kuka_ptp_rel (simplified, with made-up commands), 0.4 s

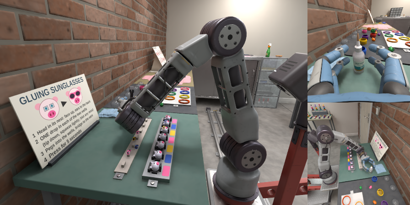R joints -18 13 125 -83 87 -132, 756 -112 60, 26 -96 -12, -97 -26 0, 48, tips 18 -32 146, 18 32 147, -18 32 147, -18 -32 147. Torso joints 60. Camera 522 652 332, 17 -93 -32, -98 -18 1

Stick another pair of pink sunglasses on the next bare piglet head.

PTP_REL {A1 -2.57, A2 -1.56, A3 -1.30, A4 1.96, A5 2.13, A6 -2.59}
GRIP(69.1)
SET_thumb({thumb_x 0.0, thumb_y -11.6, thumb_z 0.0})
SET_index({index_x 0.0, index_y 11.1, index_z 0.1})
SET_middle({middle_x 0.0, middle_y 11.2, middle_z 0.0})
SET_ring({ring_x 0.0, ring_y -11.4, ring_z 0.1})
